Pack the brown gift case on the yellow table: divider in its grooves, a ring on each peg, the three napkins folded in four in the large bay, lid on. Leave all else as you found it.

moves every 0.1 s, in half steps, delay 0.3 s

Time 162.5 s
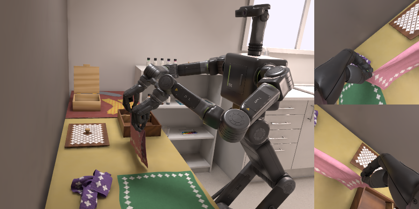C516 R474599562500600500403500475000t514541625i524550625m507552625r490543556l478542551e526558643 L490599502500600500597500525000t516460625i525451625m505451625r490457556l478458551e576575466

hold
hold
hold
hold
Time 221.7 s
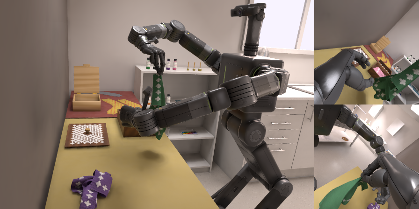C516 R507543536523594475564466431000t513543624i522548625m507553627r490543556l478542551e525497622 L487578494529526592596500470034t515478624i524429625m506429625r490460566l479461559e568541447

hold
hold
hold
hold
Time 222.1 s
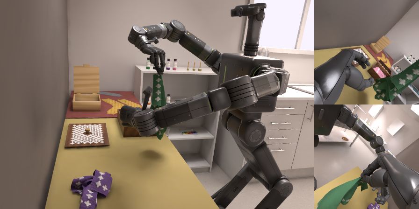C516 R507543536523594475564466431000t513543624i522548625m507553627r490543556l478542551e525497622 L487578494529526592596500471034t515478624i524429625m506429625r490460566l479461559e568540447

hold
hold
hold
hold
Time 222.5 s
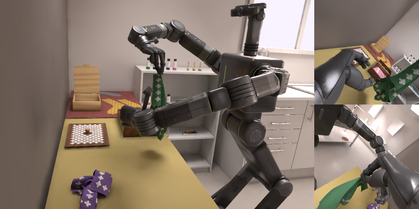C516 R507543536523594475564466431000t513543624i522548625m507553627r490543556l478542551e525497622 L487578494529526592596500471034t515478624i524429625m506429625r490460566l479461559e568540447

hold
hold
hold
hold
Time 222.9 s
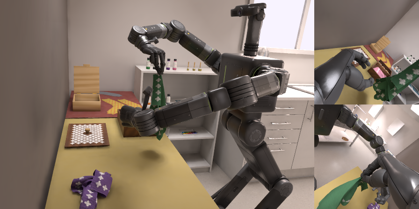C516 R507543536523594475564466431000t513543624i522548625m507553627r490543556l478542551e525497622 L487578494529526592596500471034t515478624i524429625m506429625r490460566l479461559e568540447

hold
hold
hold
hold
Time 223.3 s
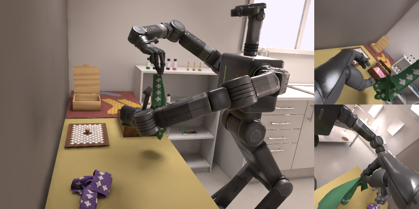C516 R507543536523594475564466431000t513543624i522548625m507553627r490543556l478542551e525497622 L487578494529526592596500471034t515478624i524429625m506429625r490460566l479461559e568540447

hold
L528506518508496498500t500496500i500504500m500504500
L555516537519490493500t500497500i500501500m500501500r500500499
L583526555529484489500t500492499i499504499m500504499r500500498l500500499
L590526560531482490500t500498500i500502500m500502500r499500500l500500501
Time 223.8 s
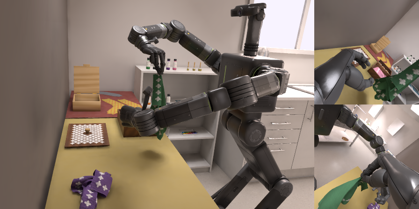C516 R507543536523594475564466431000t513543624i522548625m507553627r490543556l478542551e525497622 L487578494528526592596500471034t515478624i524429625m506429625r490460566l479461559e569541446

L577520556525486492500t500497500i500503500m500502500r499500500l501500500
L552510550517492494500t500502501i500500501r500500501l500500501
L528502546510496496500t500497500i500501500m500502500
L517498546t500501500i501500500m500500501
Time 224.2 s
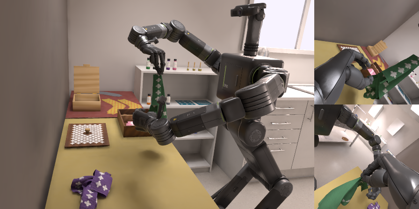C516 R507543536523594475564466431000t513543624i522548625m507553627r490543556l478542551e525497622 L501582504520507598598498480024t515472624i523433625m506433625r490460565l478461559e584546436

L512496547i501500500
L510494543
L506496529i499500500
L504496514
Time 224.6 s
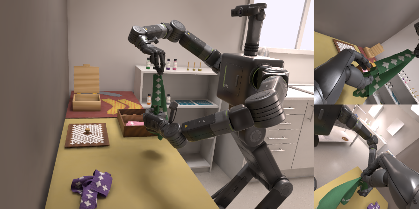C516 R507543536523594475564466431000t513543624i522548625m507553627r490543556l478542551e525498622 L507582513517500599599497483023t515472624i524434625m506433625r490460566l478461560e586549435

hold
hold
hold
hold
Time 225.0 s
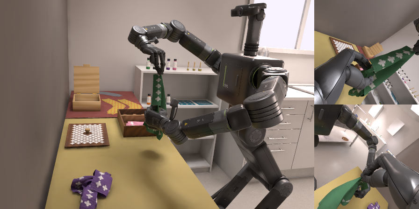C516 R507543536523594475564466431000t513543624i522548625m507553627r490543556l478542551e525498622 L508582517517500599599497483025t515473624i523433625m506433626r490460566l478461560e586549435

hold
hold
hold
Lt500499500i500502500m500503499
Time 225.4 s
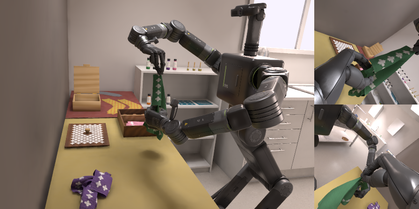C516 R507543536523594475564466431000t513543624i522548625m507553627r490543556l478542551e525498622 L508582517517500599599497483025t515473624i523433625m506433626r490460566l478461560e586549435

Lt500496500i500505500m500506499
hold
Lt500496500i500505500m500504500
Lt500497500i500505500m500504500
Lt500497500i500505500m500504500
